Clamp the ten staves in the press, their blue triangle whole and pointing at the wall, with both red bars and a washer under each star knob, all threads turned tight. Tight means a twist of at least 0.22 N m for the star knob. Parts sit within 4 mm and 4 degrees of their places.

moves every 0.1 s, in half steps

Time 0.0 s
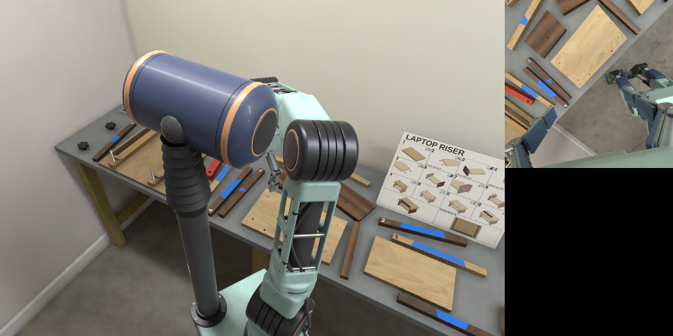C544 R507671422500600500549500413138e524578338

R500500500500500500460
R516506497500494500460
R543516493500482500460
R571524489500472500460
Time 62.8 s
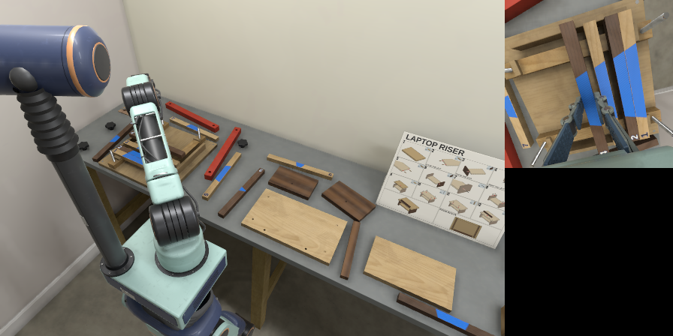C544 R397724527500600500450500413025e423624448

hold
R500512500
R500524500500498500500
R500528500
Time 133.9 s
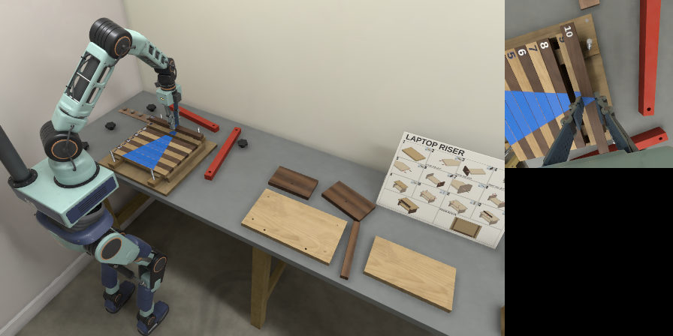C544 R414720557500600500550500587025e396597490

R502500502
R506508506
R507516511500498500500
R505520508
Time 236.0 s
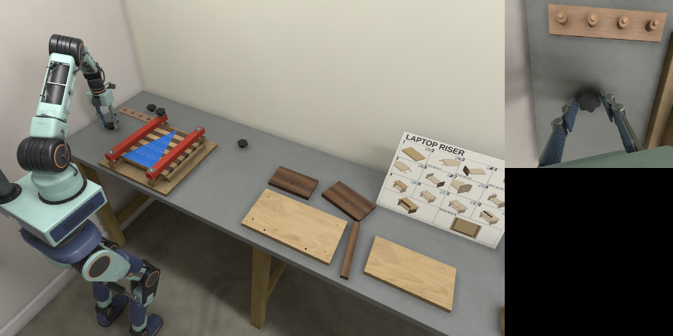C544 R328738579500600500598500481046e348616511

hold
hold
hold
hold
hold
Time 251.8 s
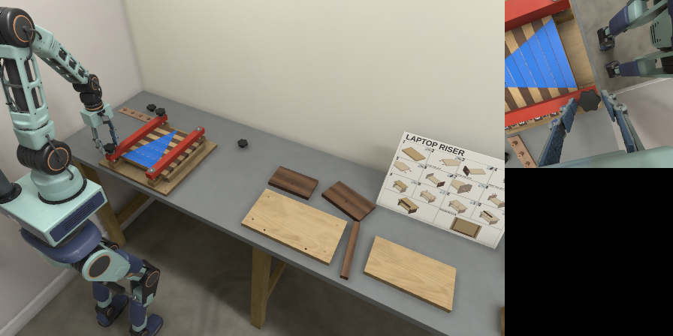C544 R355714508500600500447500415057e349576453

R500500500500384500500
R500500500500382500500
R500500500500384502500
R500500500500386502500e512502499
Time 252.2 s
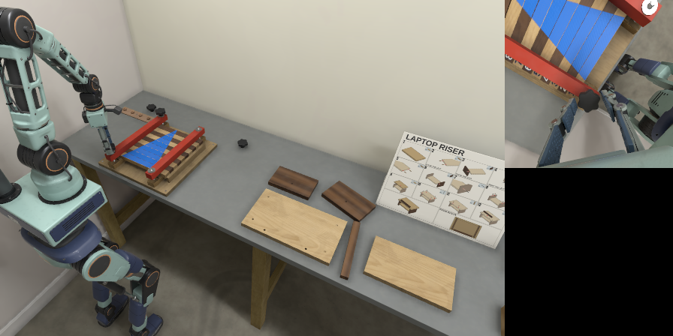C544 R355714508500600500531500405057e350576453

R500500500500384500500
R502500500500382500500
R500500500500386500500
R500500500500386500500
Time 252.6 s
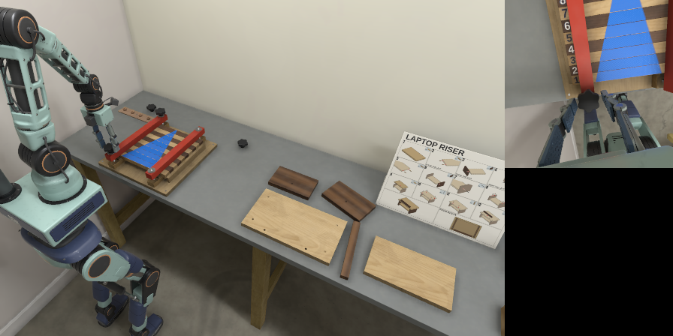C544 R356714508500600500596500472057e352576453

R500500500500384500500
R500500500500384500500
R502500500500384500500
R502500500500384500500
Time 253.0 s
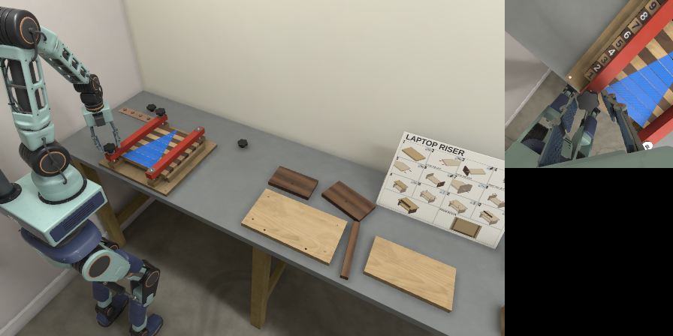C544 R356714508500600500589500546057e353576452

R500500500500382500500
R500500500500386500500
R500500500500386500500e516502499
R500500502500386500500
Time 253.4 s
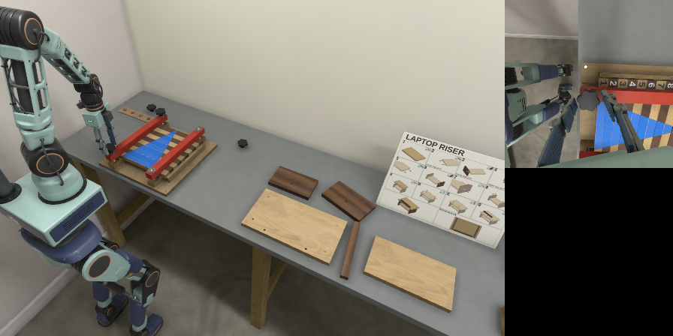C544 R356714508500600500510500599057e356577452

R500500502500384500500
R498500500500384500500
R500500500500386500500
R500500500500396500500
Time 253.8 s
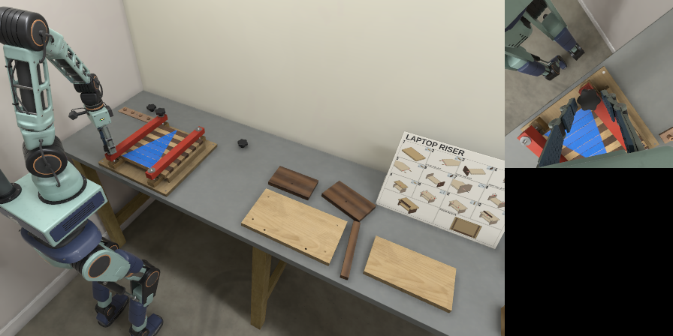C544 R356714509500600500431500573057e359577452

R500500500500440500500
R500500500500478500500
hold
hold
R500500500500502500478
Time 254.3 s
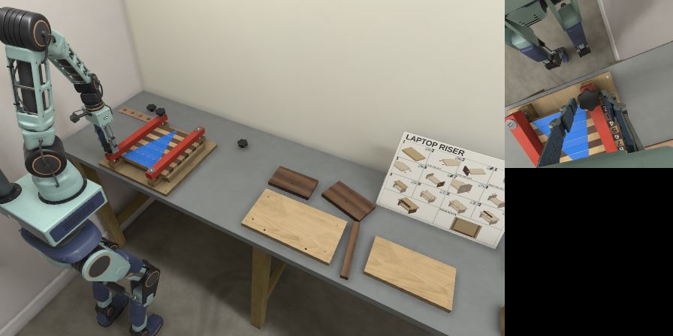C544 R356714509500600500419500559057e360577452

hold
hold
hold
hold
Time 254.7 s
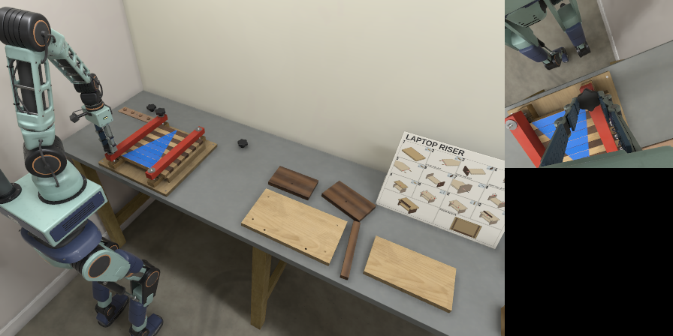C544 R356714509500600500419500559042e360577452

hold
R500500500500510500500
R500500500500552500490
R500500500500594500500
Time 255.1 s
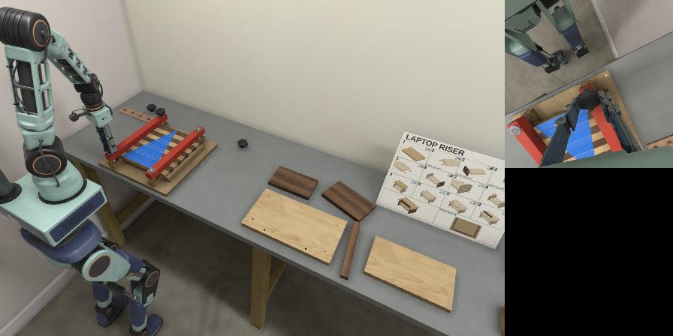C544 R356714509500600500425500566042e359577452

R500500500500612500500
R500500500500616500500
R500500500500614500500
R500500500500616498500
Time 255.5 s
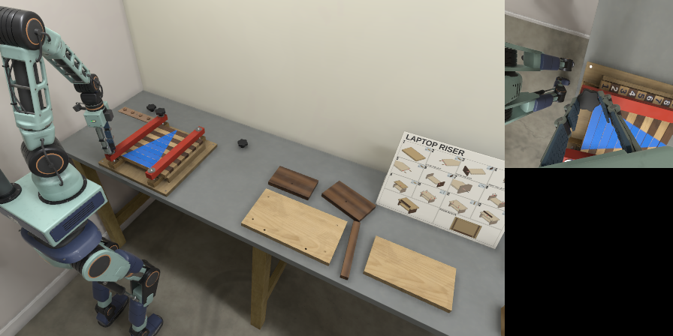C544 R356714508500600500499500600042e356577452

R500500500500614498500
R500500502500616500500
R500500502500618498500
R500500502500616498500
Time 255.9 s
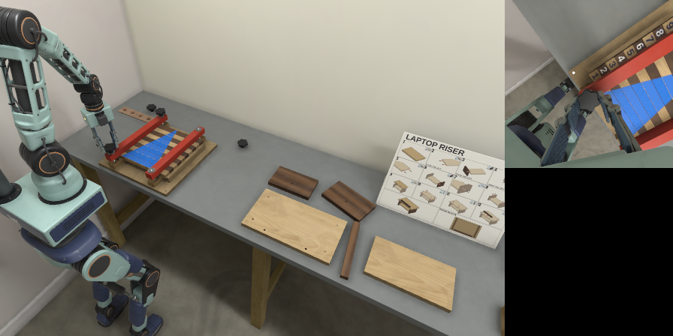C544 R356714508500600500582500558042e354576453

R502500502500616500500
R502500502500616498500
R502500502500616498500
R502500502500614500500
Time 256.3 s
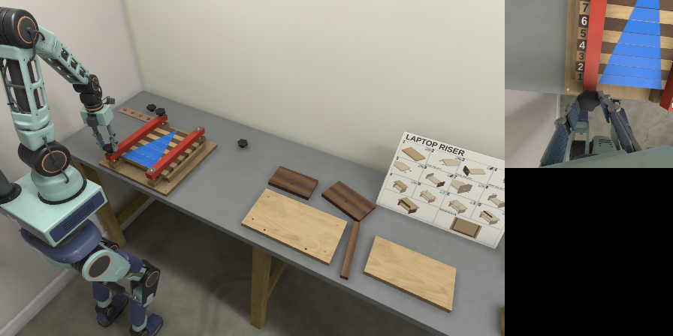C544 R355714508500600500597500474042e352576453

R502500502500616498500
R502500502500614498500
R504500502500616500500
R504500502500616498500
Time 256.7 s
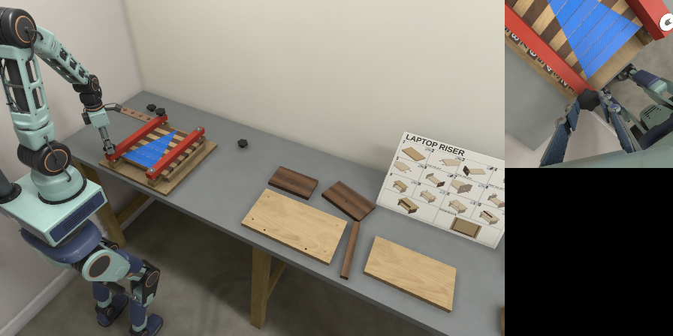C544 R355714508499600500541501409042e351576453

R504500502500614498500
R504500500500614500500
R504500500500616500500
R504500500498614500500
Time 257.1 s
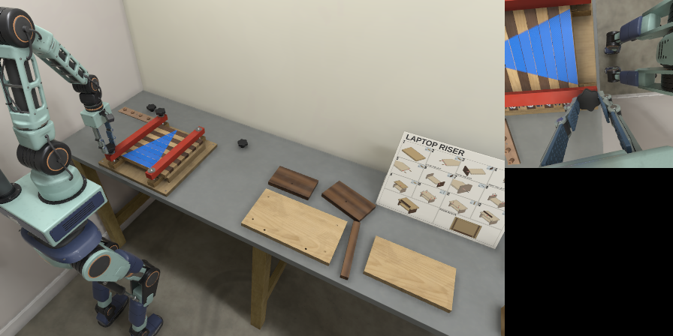C544 R355715509500600501458500409042e350576453

R504500500498616500500
R504500498500604500500
R504500498498564500500
R502500498498522500500
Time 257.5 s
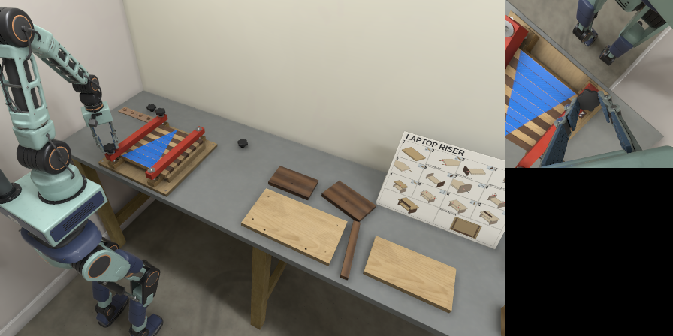C544 R355715509500600501409500458042e349576454

hold
hold
R502500498498500500515
hold
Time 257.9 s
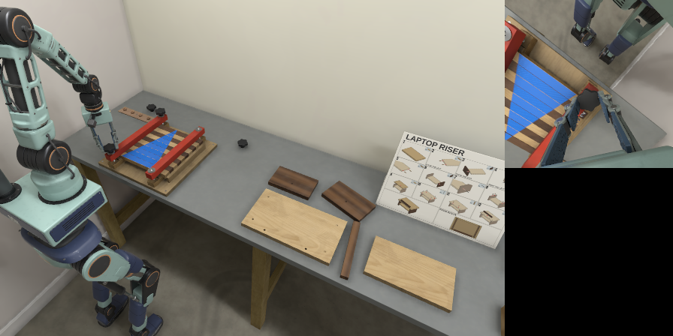C544 R355715509500600500408500460045e349576454

hold
hold
R500500500500488500500
R500500500500446500500
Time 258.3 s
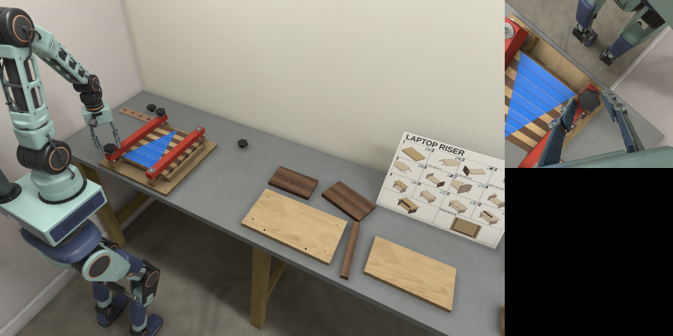C544 R355715509500600500412500452057e349576454

R500500500500404500500
R500500500500388500500
R500500498500386500500
R500500498500384500500
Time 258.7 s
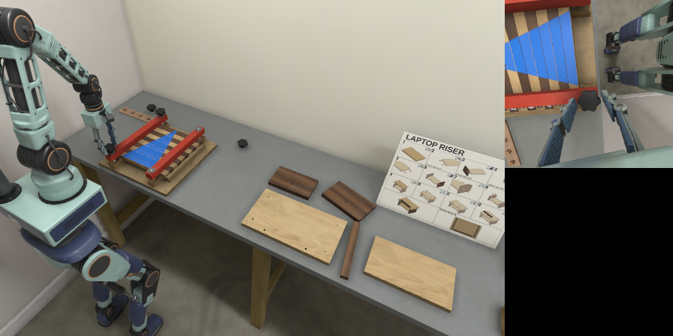C544 R355715508500600500477500403057e350576453

R500500500500384500500
R500500500500384500500e514502499
R500500500500386500500
R502500500498386500500
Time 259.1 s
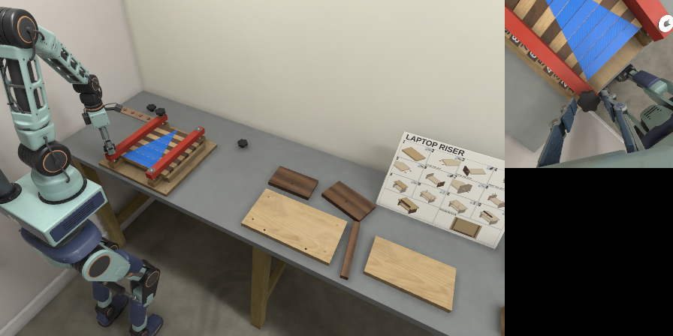C544 R356715508500600500560500420057e352576453

R500500500498384500500
R502500500500384502500
R500500498500386502500
R500500500500386500500
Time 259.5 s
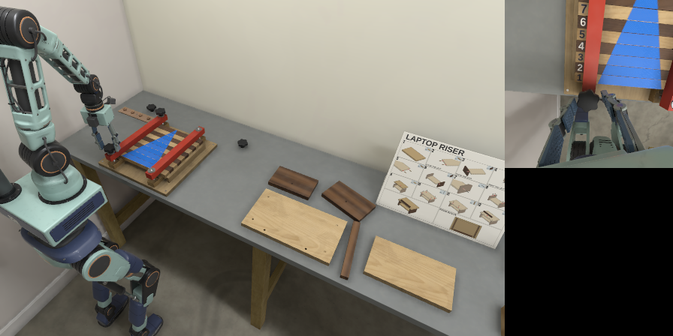C544 R356715508500600500600500494057e353576453

R500500500500386500500
R500500500500384500500
R500500500500386500500
R500500500500384500500
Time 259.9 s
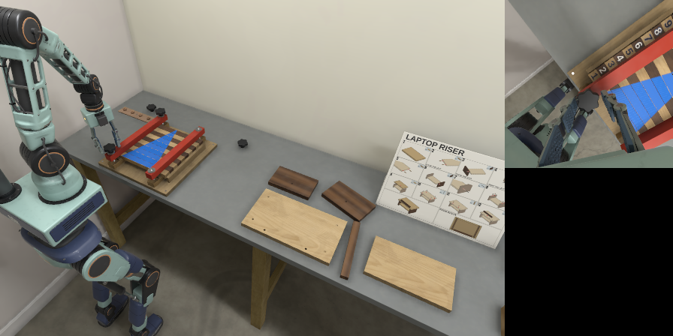C544 R356715508500600500577500564057e354576453

R500500502500384500500
R500500502500384500500
R500500500500384500500
R500500500500384500500
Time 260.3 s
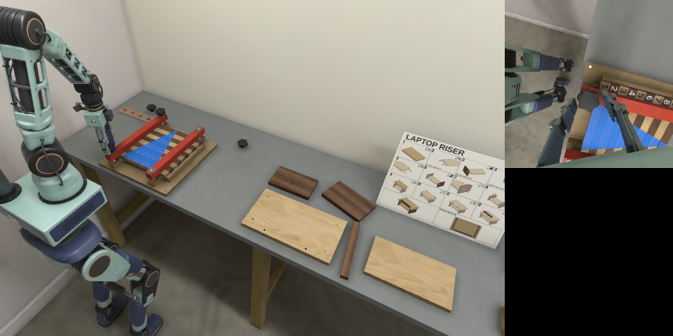C544 R356715509500600500488500599057e356577453

R500500500500384500500
R500500500500386500500
R500500500500396500500e522504498
R500500500500438500500
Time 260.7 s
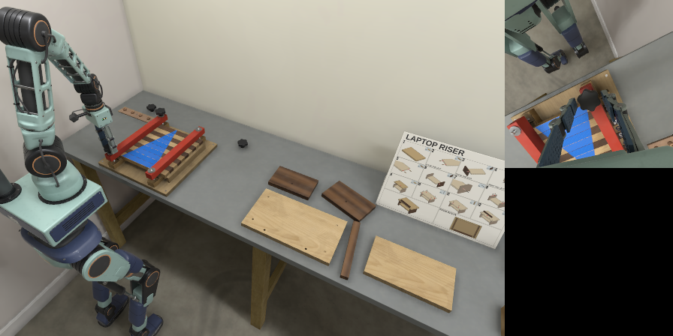C544 R356715508500600500425500566057e360577452

R500500502500480500500
hold
hold
R500500500500500500478
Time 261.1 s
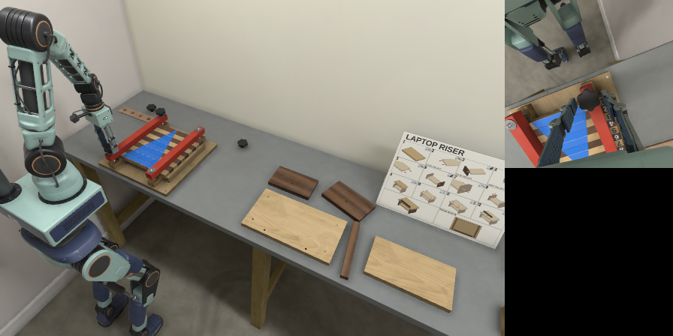C544 R355715509500600500419500559057e361577452

hold
hold
hold
R500500500
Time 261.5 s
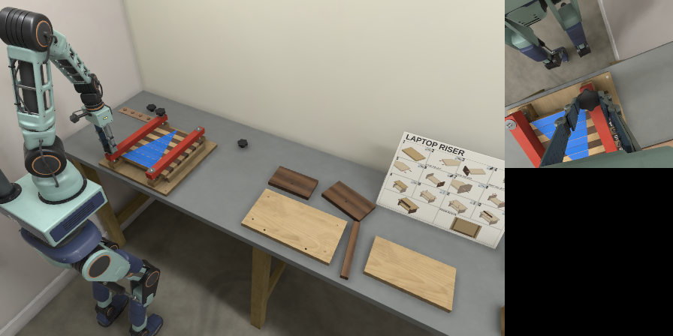C544 R355715509500600500419500559042e361577452

hold
R500500500500512500500
R500500500500554500490
R500500500500594500500
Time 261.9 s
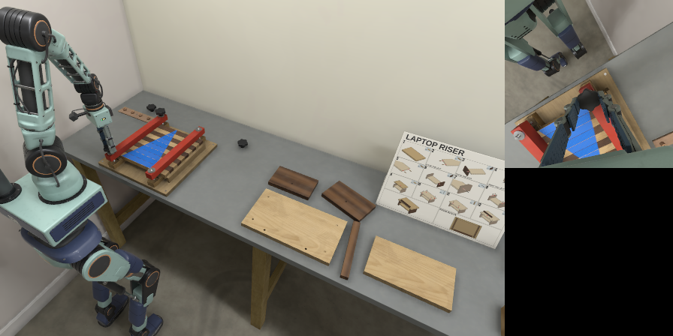C544 R356715509500600500438500578042e360577452

R500500500500614500500
R500500500500616500500
R500500500500616500500
R500500500500616498500
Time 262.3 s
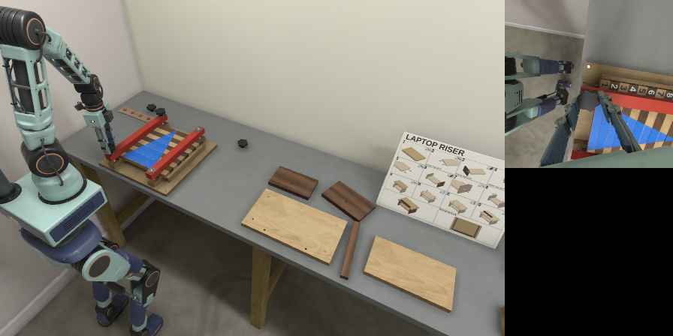C544 R356715508500600500509500600042e356577453

R500500500500616498500
R500500502500616498500
R502500502500614500500
R502500502500616500500
